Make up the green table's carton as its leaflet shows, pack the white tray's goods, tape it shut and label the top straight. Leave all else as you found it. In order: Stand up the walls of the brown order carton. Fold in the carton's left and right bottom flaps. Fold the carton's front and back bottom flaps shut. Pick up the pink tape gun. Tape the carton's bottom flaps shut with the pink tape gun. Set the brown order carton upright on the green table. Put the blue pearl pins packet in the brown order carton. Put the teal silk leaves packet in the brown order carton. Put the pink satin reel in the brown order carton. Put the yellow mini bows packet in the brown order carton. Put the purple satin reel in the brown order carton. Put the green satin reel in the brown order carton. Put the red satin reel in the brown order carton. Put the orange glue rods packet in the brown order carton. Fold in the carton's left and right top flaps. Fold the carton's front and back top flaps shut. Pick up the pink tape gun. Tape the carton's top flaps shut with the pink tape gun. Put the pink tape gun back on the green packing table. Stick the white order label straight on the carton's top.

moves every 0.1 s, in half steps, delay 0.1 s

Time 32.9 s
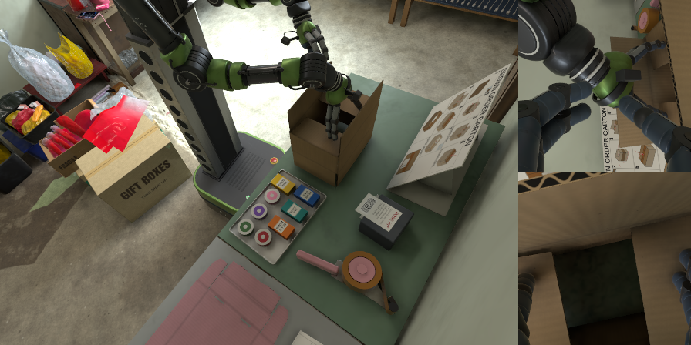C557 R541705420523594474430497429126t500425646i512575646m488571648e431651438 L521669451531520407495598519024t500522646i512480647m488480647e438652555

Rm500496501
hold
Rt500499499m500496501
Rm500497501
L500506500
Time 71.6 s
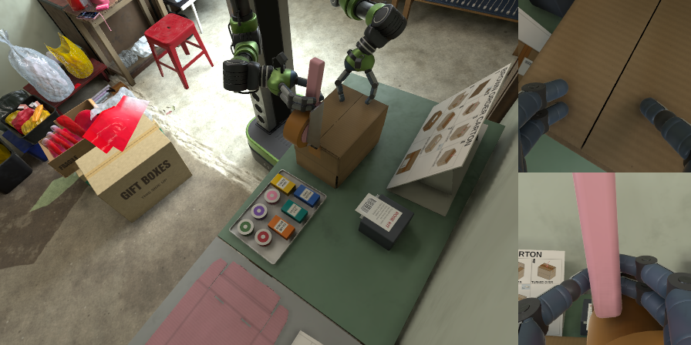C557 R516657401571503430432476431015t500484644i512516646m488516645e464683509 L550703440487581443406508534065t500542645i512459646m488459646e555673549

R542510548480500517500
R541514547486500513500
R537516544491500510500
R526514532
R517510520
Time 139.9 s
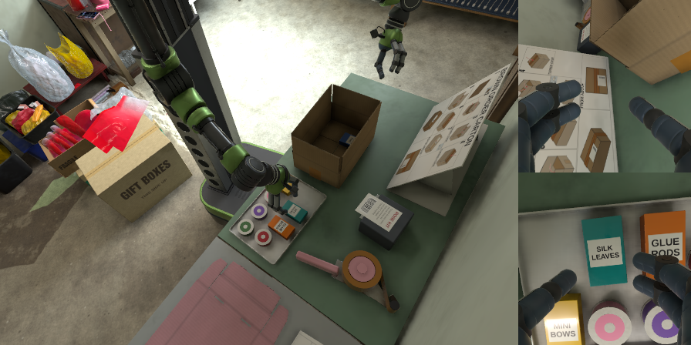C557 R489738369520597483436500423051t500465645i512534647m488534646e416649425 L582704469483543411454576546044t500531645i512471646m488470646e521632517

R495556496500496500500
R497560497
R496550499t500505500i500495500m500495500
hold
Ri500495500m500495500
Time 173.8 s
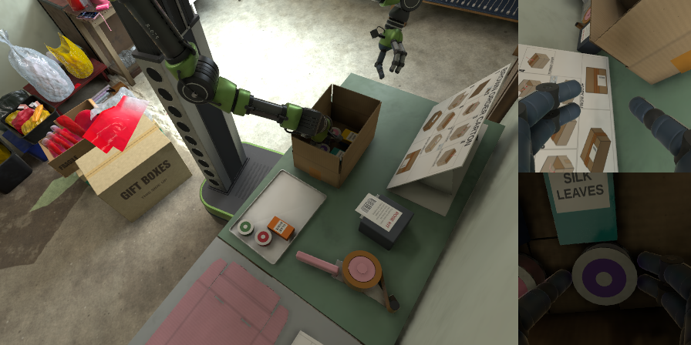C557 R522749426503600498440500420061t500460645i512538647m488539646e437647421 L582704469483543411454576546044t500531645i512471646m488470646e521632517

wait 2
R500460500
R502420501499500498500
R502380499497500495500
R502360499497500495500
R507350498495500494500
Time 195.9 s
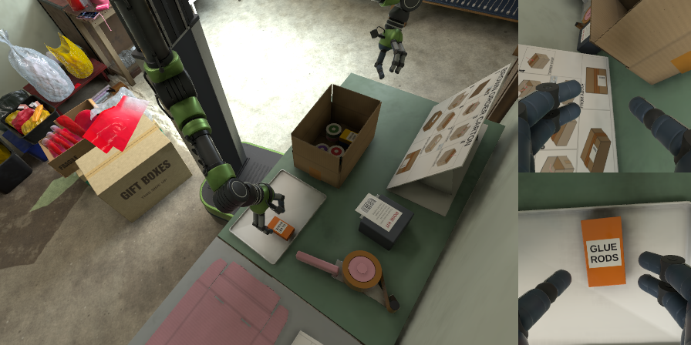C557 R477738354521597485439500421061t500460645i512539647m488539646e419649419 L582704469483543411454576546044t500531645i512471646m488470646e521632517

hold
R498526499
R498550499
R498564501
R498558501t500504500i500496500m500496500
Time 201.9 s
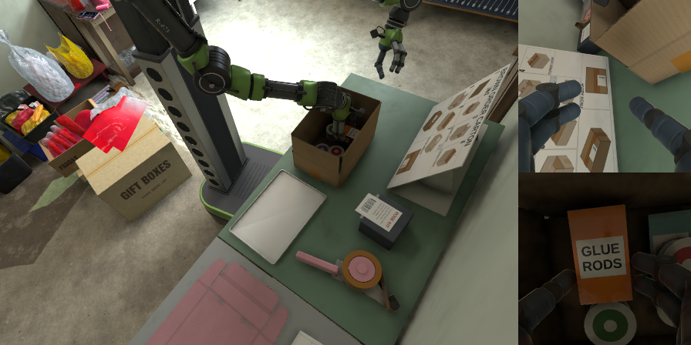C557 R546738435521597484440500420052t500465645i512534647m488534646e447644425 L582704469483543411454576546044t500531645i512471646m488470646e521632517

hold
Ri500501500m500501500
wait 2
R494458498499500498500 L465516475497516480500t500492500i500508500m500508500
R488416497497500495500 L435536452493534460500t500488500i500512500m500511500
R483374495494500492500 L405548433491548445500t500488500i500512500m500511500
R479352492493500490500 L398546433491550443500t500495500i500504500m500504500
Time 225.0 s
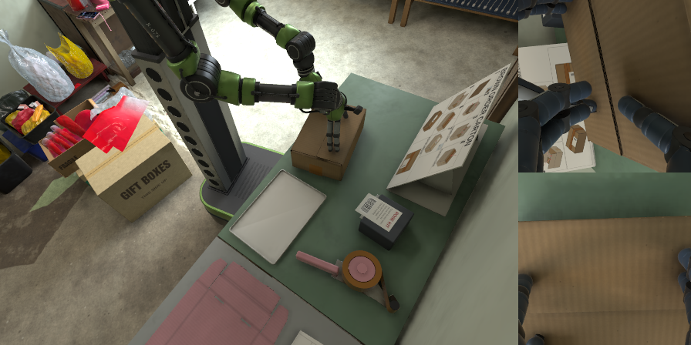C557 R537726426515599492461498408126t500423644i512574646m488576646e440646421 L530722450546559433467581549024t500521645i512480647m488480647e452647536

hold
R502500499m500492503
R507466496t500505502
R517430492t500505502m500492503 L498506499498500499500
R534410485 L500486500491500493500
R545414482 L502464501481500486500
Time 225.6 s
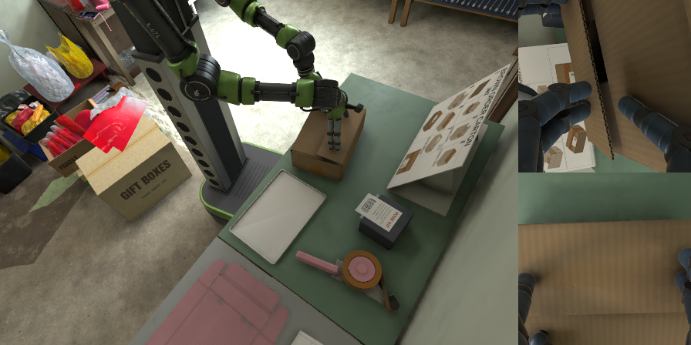C557 R539720426515598492461498408126t500427646i512574646m488572647e440646421 L530722450546558433467581548025t500522646i512480647m488480647e452647536

R538438484t500498499m500497501 L497446503472502482500
Rt500497499m500503499 L490436505469502479500t500506501
R507486498m500505498 L479434507467500476500t500501500
Rm500505498 L471438506469500477500t500498500
Rm500504499 L476456504478500483500t500496499
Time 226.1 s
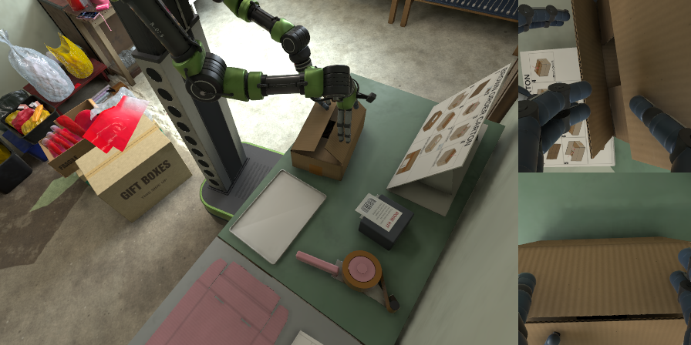C557 R544710423515598492461498408126t500425646i512574646m488571648e443645420 L529711451551539423478592532035t500532648i512480647m488480647e443643544

L485476502t500494499
L494490500t500492498
Lt500493498
hold
hold
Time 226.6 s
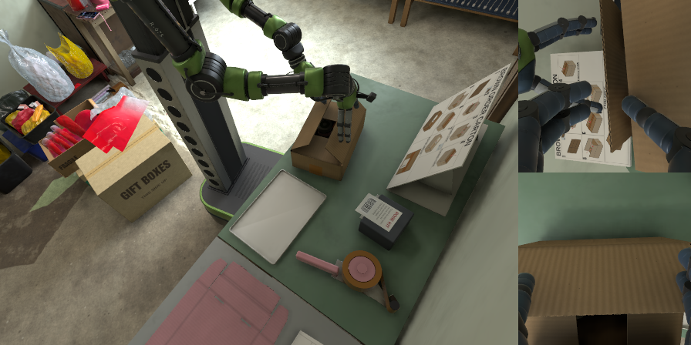C557 R545710423515598492461498408126t500425646i512574646m488574647e444645420 L527706451553530421484595525026t500523646i512480647m488480647e441642546

Lt500499500
Lt500499500
L496498501
hold
hold
L498500501
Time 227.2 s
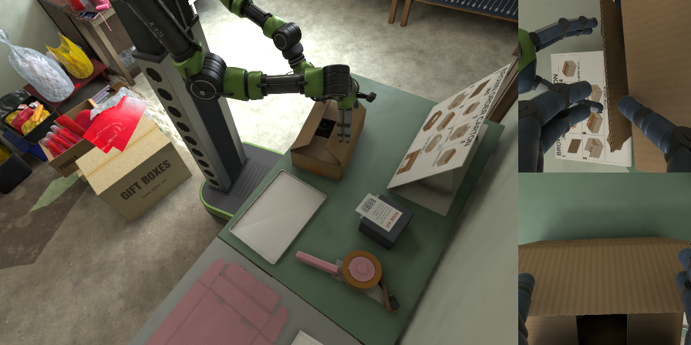C557 R545710423515598492461498408126t500425646i512574646m488574647e444645420 L526706451553530421484595525024t500521645i512480647m488480647e441642546

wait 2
R493492467489476495500t500504500i500495500m500495500 L481460509
R490486435477452487500t500512500i500488500m500488500 L462422516
R487482409470434483500t500512500i500488500 L448390522
R485482402465428484500t500511499i500489499m500490499 L443380523
R486482396463426485500t500511500i500489500m500490500 L443378525
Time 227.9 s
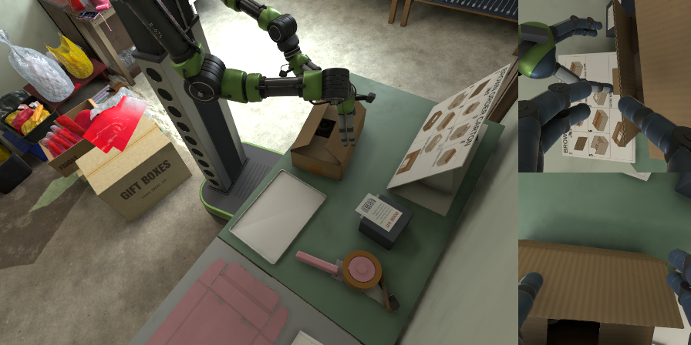C557 R543708413525596485485489402109t500436646i512562647m488563647e442646418 L521694454553530421483595525024t500521645i512480647m488480647e435637555

R489486395462424489500t500511500i500488500m500489500 L443378525
R489488395462422493500t500512500i500487500m500489500 L445378526
R487488394463422498500t500511500i500488500m500489500 L449384525
R485490394465422500500t500511500i500488500m500489500 L463416519
R483490393467422505500t500512500i500488500m500489500 L478454510
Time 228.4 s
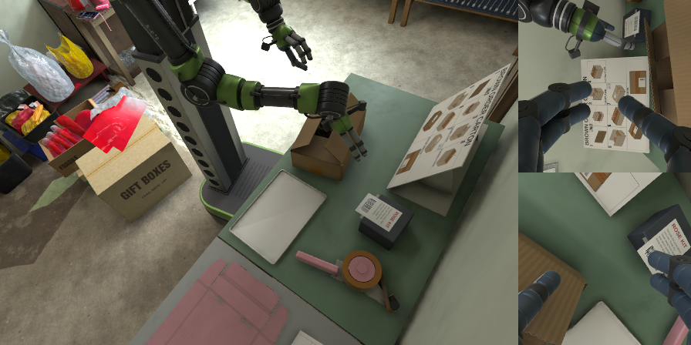C557 R541705391541589479536463414075t500453646i512544646m488547647e443645414 L510670459553530421483595526024t500521645i512480647m488480647e433629570

R479492394469420508500t500512500i500488500m500488500
R477490393470420510500t500510500i500495500m500489500
R475490393471420513500t500505500i500496500m500495500
R475488393472420517500t500501500i500499500m500499500
R470486394476420520500t500506498i500494499m500496499
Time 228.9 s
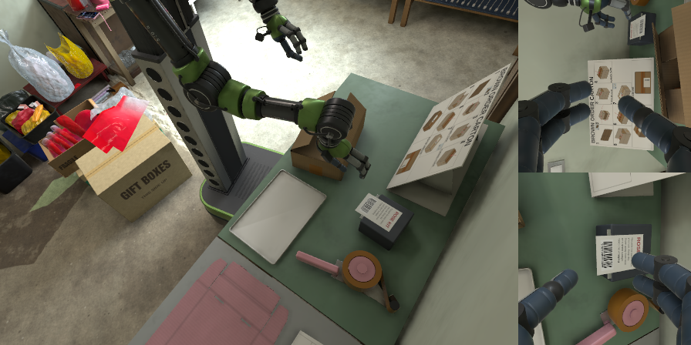C557 R537704369547587486576452457049t500467646i512532647m488533647e448643407 L508666460553530421484595525024t500521645i512480647m488480647e434628571

R470484396477420522500t500501500i500498500m500497500
R467484397479420523500t500506499i500496499m500495499
R467482399481420524500t500498500i500501500m500499500
R465482398480420526500t500498500
R464480400482420526500
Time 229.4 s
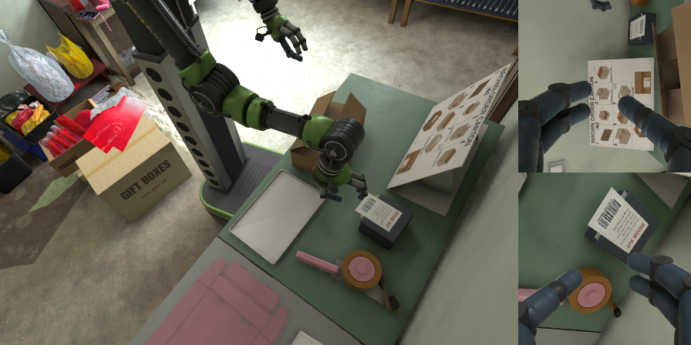C557 R530701348538593498592463513042t500470645i512529646m488529646e454638398 L508666460553530421484595525024t500521645i512480647m488480647e434628572

R463482404483420529500m500501500
R464482407483420529500
R466482409485420531500
R467484411485420531500
R469486414484422533500
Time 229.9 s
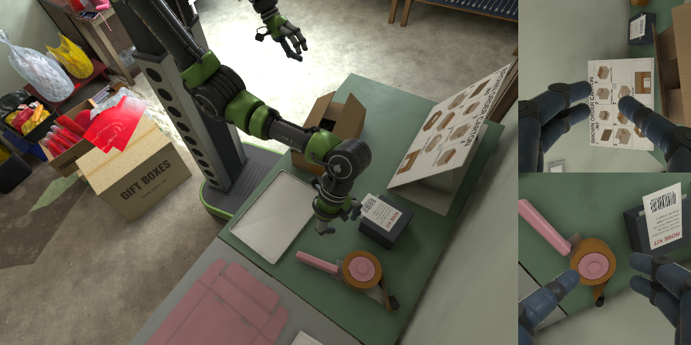C557 R523698328518598504574484565045t500468645i512530646m488530646e458633390 L508666460553530421484595525024t500521645i512480647m488480647e434628572

R473488421485426531500
R480492446490446522500
R489494472
hold
hold
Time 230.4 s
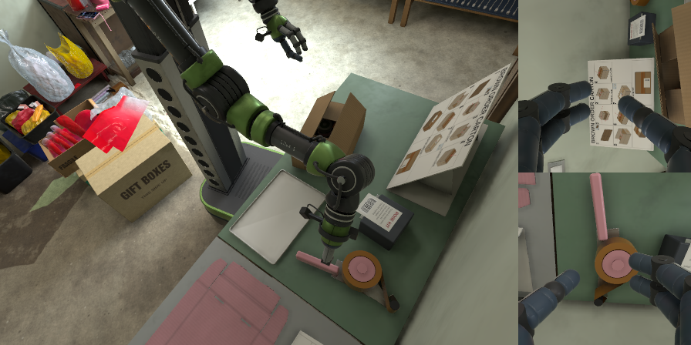C557 R518696316500600501544499590045t500468645i512530646m488530646e460630387 L508666460553530421484595525024t500521645i512480647m488480647e434628572

hold
hold
R499502502 L498502501
R498510501e502510499 L498510501e497512497
R498524501e502524499 L498524501e497526497
R498540501e502540499 L498540501e497542497
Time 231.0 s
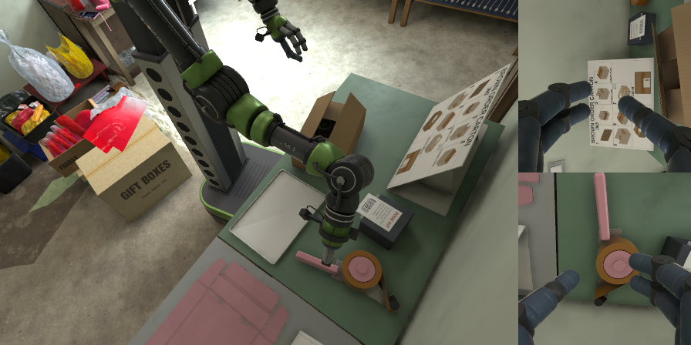C557 R518697315500600500544500590045t500468645i512530646m488530646e460632387 L508667460553530421484595525024t500521645i512480647m488480647e433629572

R498554501e502548499 L499554502e499550498
R499560502e502550499 L499562502e499554498
R499558502e502550499 L499560502e499554498
R499554502e502550499 L498556501e501554498
R498552501e502552499 L498552501e500554500
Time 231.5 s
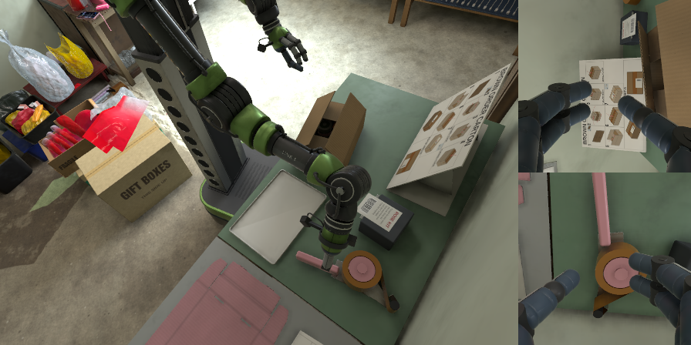C557 R518709315500600500544500590045t500468645i512530646m488530646e460642387 L508679460553530421484595525024t500521645i512480647m488480647e433639571

R498552501e502552499 L498552501e500554500
R498550501e502552499 L498550501e501554498
R498550499e502552499 L498550499e501554498
R500550500e502552499 L498550499e499554498
R500552500e502552499 L498552501e499554498
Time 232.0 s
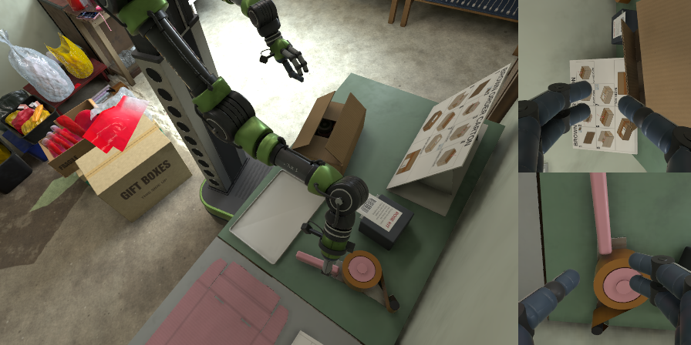C557 R518719315500600500544500590045t500468645i512530646m488530646e460653387 L508690460553530421484595525024t500521645i512480647m488480647e434650571

R499552502e502554501 L498554501e499554498
R498550501e502554501 L498552501e498554499
R498548501e500554500 L498550501e499554498
R498546501e500554500 L498548501e499554498
R498538501e500554500 L498540501e498554499
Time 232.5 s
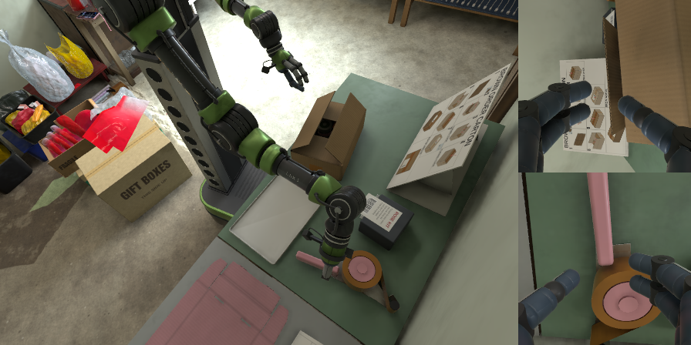C557 R518730315500600500544500590045t500468645i512530646m488530646e460664387 L508700460553530421484595525024t500521645i512480647m488480647e433661572

R498526501e500540500 L499526502e499540498
hold
hold
L498502501
hold
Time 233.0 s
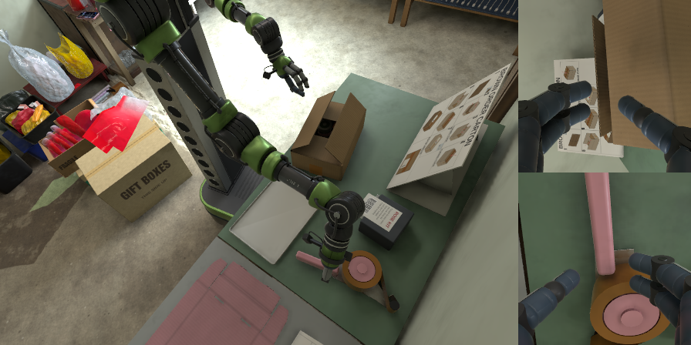C557 R518735315500600500544500590045t500468645i512530646m488530646e460669387 L508705460553530421484595525024t500521645i512480647m488480647e433666572

hold
R499524502
R498548501499500502500
R497564503
R498566501
R499558502
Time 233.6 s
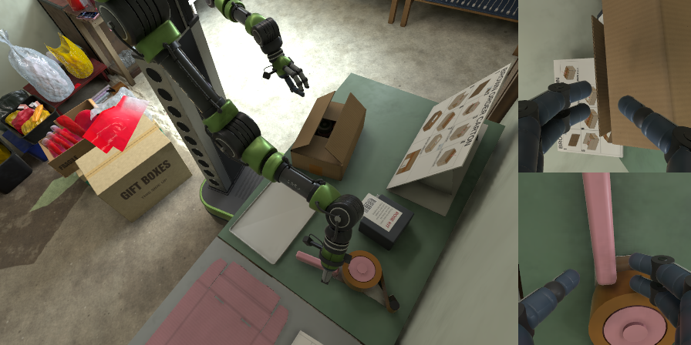C557 R517742315499600500544500590045t500468645i512530646m488530646e461668386 L508705460553530421484595525024t500521645i512480647m488480647e433666572

R498548501t500503500i500497500m500496500
R498530501t500504500i500496500m500495500
Rt500504500
Rt500504500i500496500m500495500
Rt500504500i500496500m500495500
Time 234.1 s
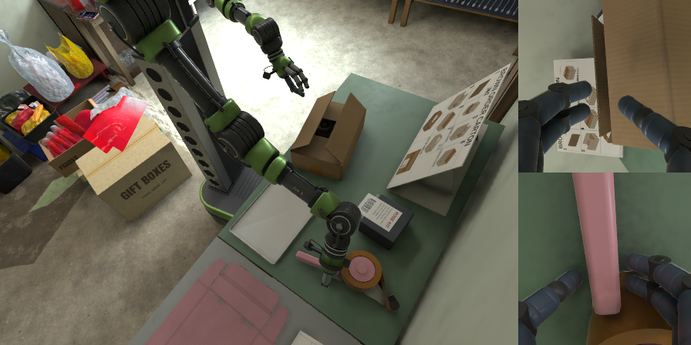C557 R517750315499600500544500590037t500472645i512526646m488526646e463666384 L508705460553530421484595525024t500521645i512480647m488480647e433666572

Rt500504500
Rt500504500i500496500m500495500
Rt500504500i500496500m500496500
Rt500504500m500496500
Rt500504500i500496500m500496500
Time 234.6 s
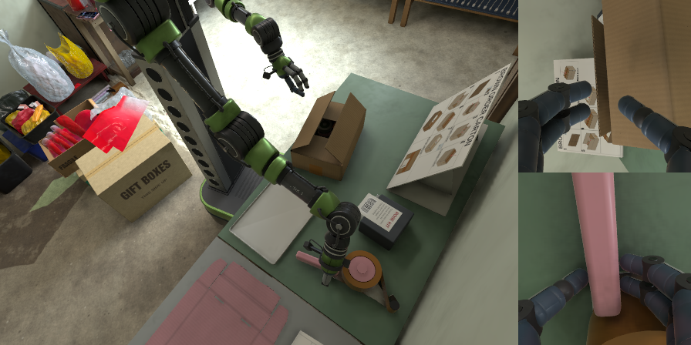C557 R517750316499600500544500590025t500478645i512521646m488519646e463666384 L508705460553530421484595525024t500521645i512480647m488480647e433666572

Rt500504500m500495500
Rt500504501i500496501m500501500
Rt500499501i500496501m500501500
Rt500505498i500497499m500494498
Rt500518491i500487494m500484494
Rt500529484i500478490m500475490
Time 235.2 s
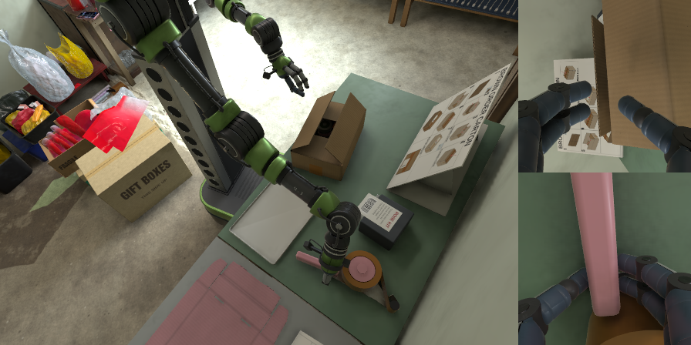C557 R517750316499600500544500590017t500483645i512517646m488517646e463666384 L508705460553530421484595525024t500521645i512480647m488480647e433666572

Rt500531482i500475488m500474488
Rm500473488
hold
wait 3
R499496502496498501500
R501488502481494509500
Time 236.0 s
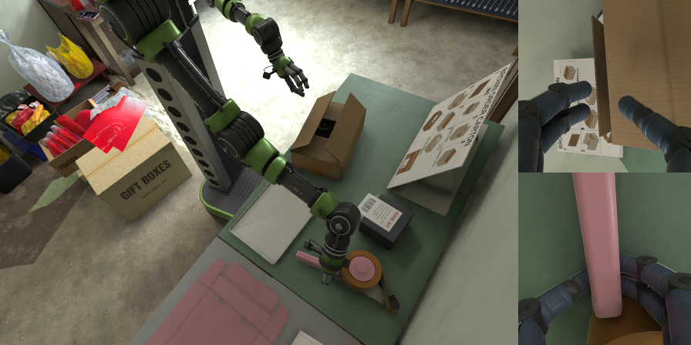C557 R517750315499600500543500590015t500484644i512517646m488517646e463666384 L508705460553530421484595525024t500521645i512480647m488480647e433666572

R503478503466490517500
R503470503454486524500
R503464505447484524500
R503464505445482524500
R503462505445478524500
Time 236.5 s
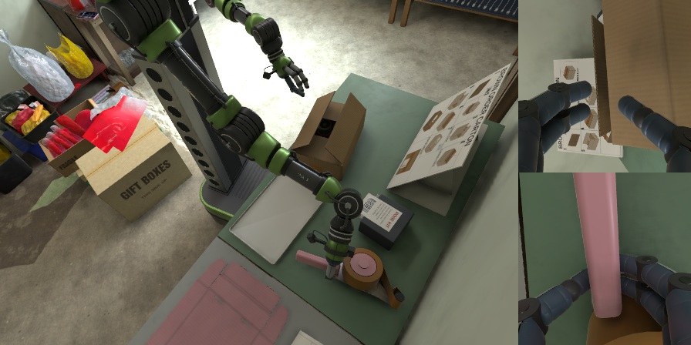C557 R518745315486595470533533589015t500484644i512517646m488517646e463670393 L508705460553530421484595525024t500521645i512480647m488480647e433666572

R503466505444476521500
R503468505444474519500
R500472506445472517500
R498474506446470516500t500529485
R498478506445470511500
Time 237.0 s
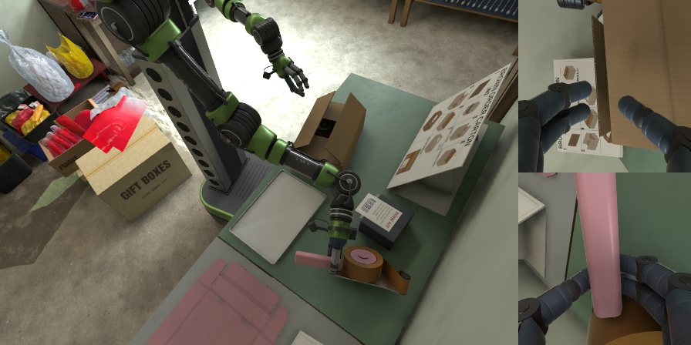C557 R518738315483574435510567573015t500484644i512517646m488517646e459675401 L508705460553530421484595525024t500521645i512480647m488480647e433666572

R496482505445468509500
R498484506446468507500
R496482507446466505500
R494472507447466503500
R494456505448464500500
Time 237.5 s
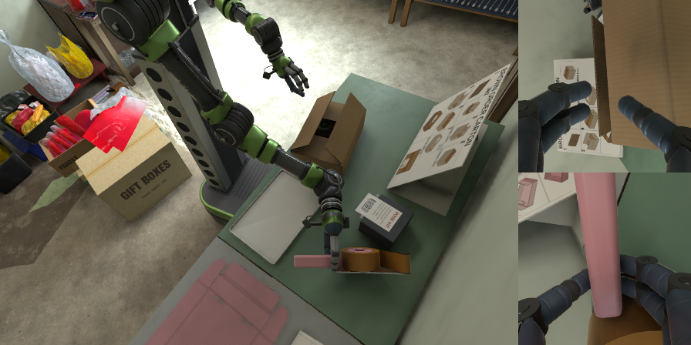C557 R518733315497543410493590543015t500484644i512517646m488517646e453679406 L508705460553530421484595525024t500521645i512480647m488480647e433666572

R493428504457470498500
R494406505468476497500t500527485i500474488m500471486
R496418505480486496500
R495448503
R498478501494498498500
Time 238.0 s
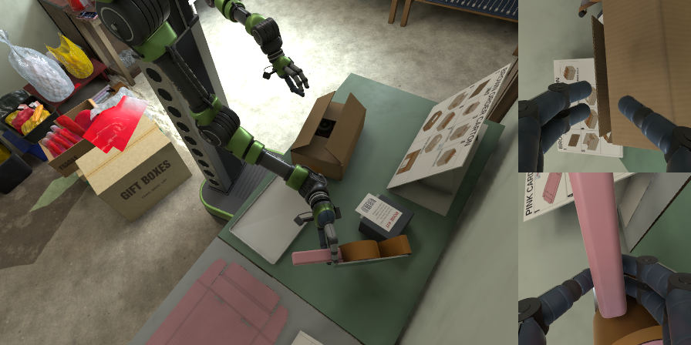C557 R518719316512523403488597522015t500486643i512517646m488518647e442683410 L508705460553530421484595525024t500521645i512480647m488480647e433666572

hold
hold
Rt500526486i500473487m500469485
R496492501506500487500 Lt500508500i500492500m500492500
R494488500516500467500 Lt500517500i500483500m500483500
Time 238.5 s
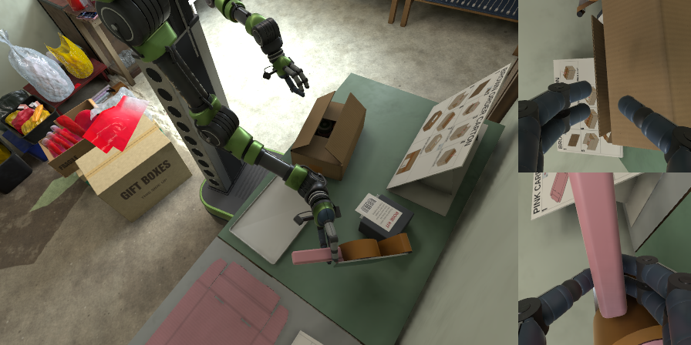C557 R518719316512522403488597521015t500486643i512517646m488518647e442684410 L508705460553530421484595525027t500523645i512478647m488478647e433666572

R492484498525502449500 Lt500524500i500476500m500476500
R490480497530502438500 Lt500521500i500479500m500479500
R488480497531504434500
R489478495530504432500
R489478495530506432500
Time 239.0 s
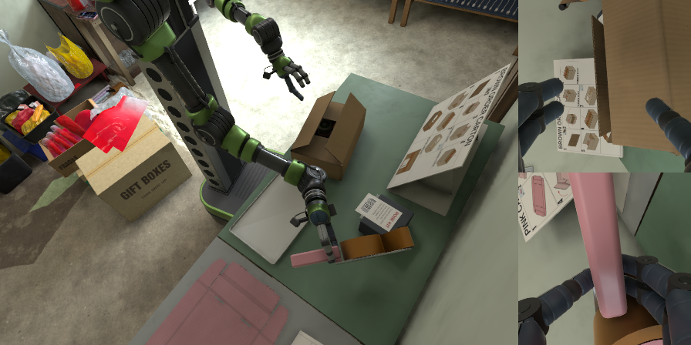C557 R517716315522533408526588538015t500486643i512517646m488518647e437685412 L508705460553530421484595525078t500549646i512453647m488453647e433666572

R489476495530506432500
R489476495531506434500
R487476494531506434500
R488476492531506434500
R488476492530508434500
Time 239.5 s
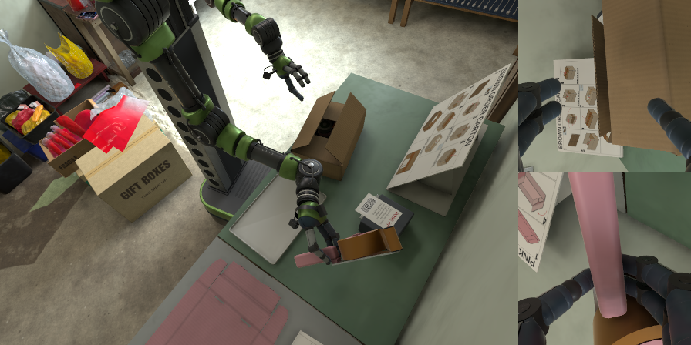C557 R515712313536538415563557552015t500486643i512517646m488518647e433686414 L508705460553530421484595525079t500549646i512452647m488452647e433666571

R490478493531508434500
R488478492531510434500t500525487m500469484
R488476490533510435500
R490476493533510437500
R490476493533510437500
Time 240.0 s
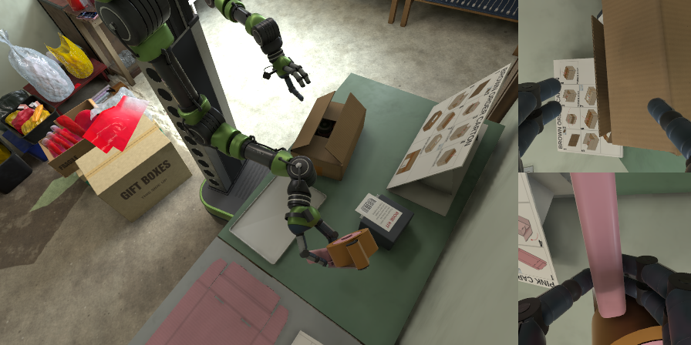C557 R513708312548537420583510555015t500485644i512517646m488518647e430686414 L508705460553530421484595525079t500549646i512452647m488452647e433666571

R490478493533510437500
R490478491533510437500
R492478491535510437500
R491478493535510437500
R493480494535510437500
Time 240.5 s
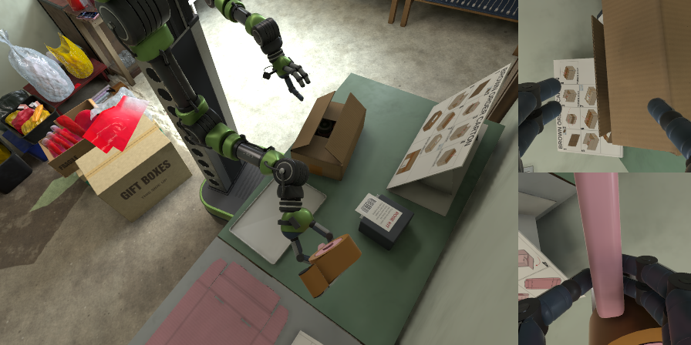C557 R512704310558531425580460545015t500485644i512517646m488517647e427687415 L508705460553530421484595525079t500549646i512452647m488452647e433666571

R493480494536510440500
R493480494536510440500
R495482494537510442500
R495484494537510442500
R495484494539510443500t500528486i500474487m500473486
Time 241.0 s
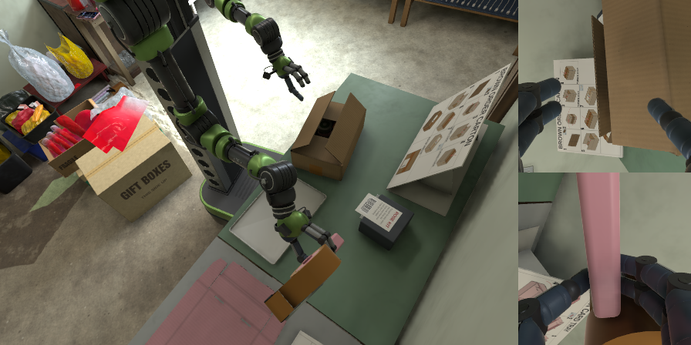C557 R511701308564524427556421524015t500483644i512516646m488515646e426687414 L508705460553530421484595525079t500549646i512452647m488452647e433666571

R495484496541510443500
R495486496541510443500
R495486496543510446500
R497486497543510446500
R497488497545510446500
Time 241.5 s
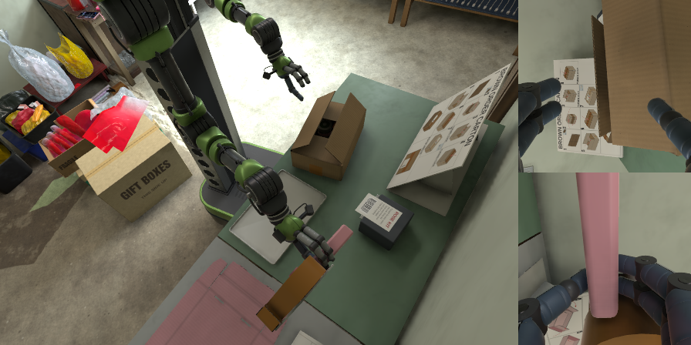C557 R511699307567518428520402493015t500483645i512516645m488514646e425687413 L508705460553530421484595525079t500549646i512452647m488452647e433666571

R497490497546510449500
R495492496546508449500
R495494496547508451500
R495494496547508451500
R495496496549508452500
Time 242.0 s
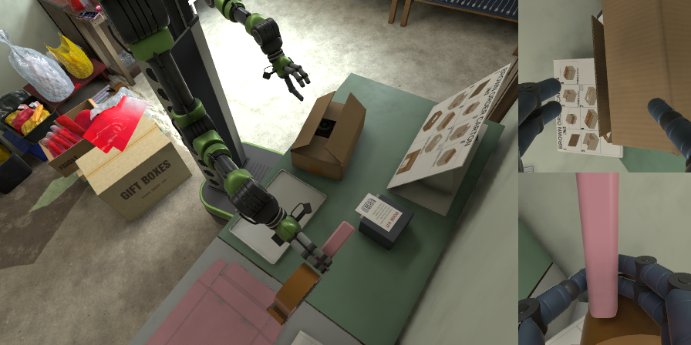C557 R510698306569517430482410461015t500483645i512516645m488514646e424687411 L508705460553530421484595525079t500549646i512452647m488452647e433666571

R492498498551506452500
R492500498553506455500
R492502498553504455500
R492502498554504457500
R490504499554504457500
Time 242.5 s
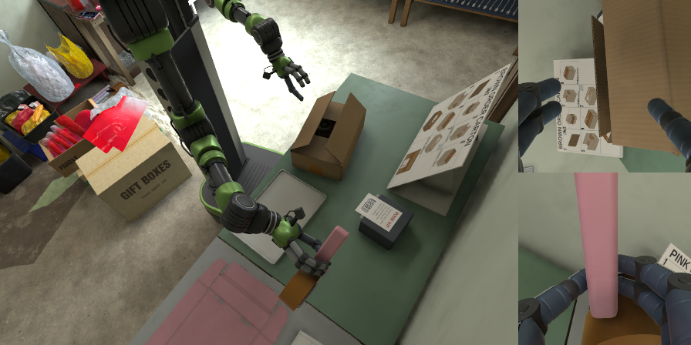C557 R509699305572519433453442433015t500483645i512516645m488514646e424686409 L508705460553530421484595525079t500549646i512452647m488452647e433666571

R488506499556502458500
R488508499556502458500
R488508499556500458500
R486512498555500460500
R484514497555498460500
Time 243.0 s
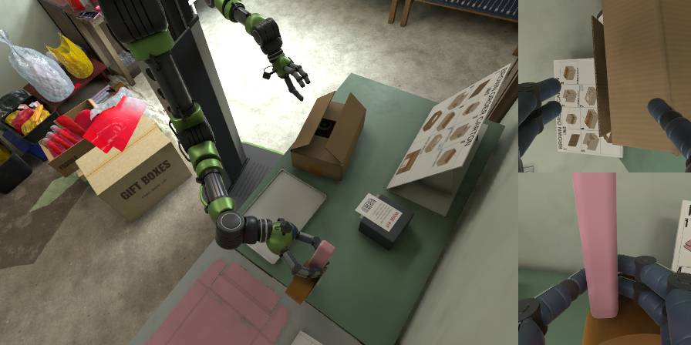C557 R507701305577521440441489420015t500483645i512516645m488515646e424686405 L508705460553530421484595525079t500549646i512452647m488452647e433666571

R482514497557498460500
R480516496558496458500
R478520496558496458500
R474524495558496458500
R471530492558496458500
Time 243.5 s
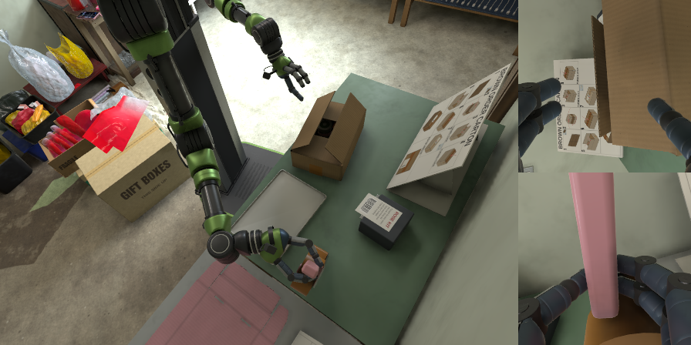C557 R504706304585519451448539424015t500483645i512515645m488515646e424684399 L508705460553530421484595525079t500549646i512452647m488452647e433666571

R469538493556496458500
R465544490556498458500
R471540494545500465500
R478526496529500479500
R490510499
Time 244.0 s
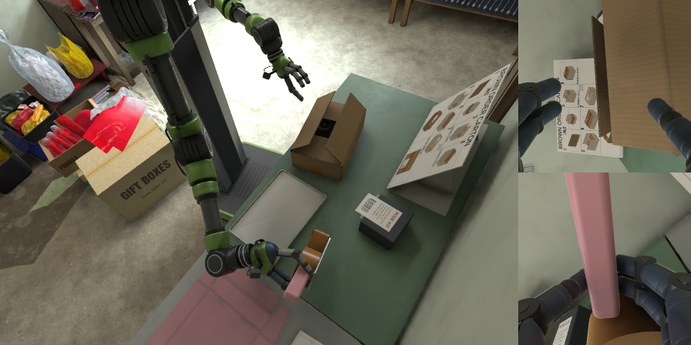C557 R498714302590511458464574443015t500483645i512515645m488516646e424682391 L508705460553530421484595525079t500549646i512452647m488452647e433666571

R497502503505500497500
hold
hold
R499496502
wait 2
R499494502t500529485i500476488 L501500502
hold
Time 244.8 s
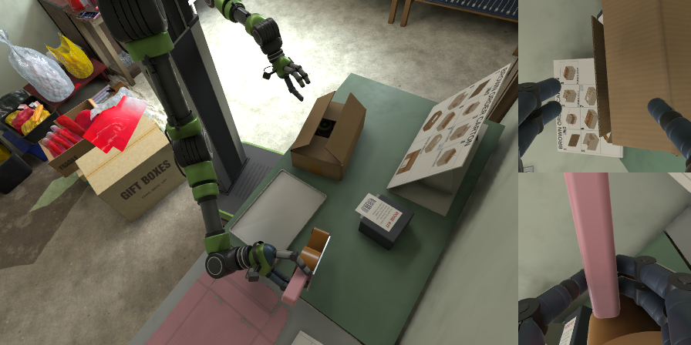C557 R498714302590511458465575444015t500483645i512515645m488516646e424682391 L508705460553530421484595525079t500549646i512452647m488452647e433666571

hold
hold
hold
B497506499
B493518498
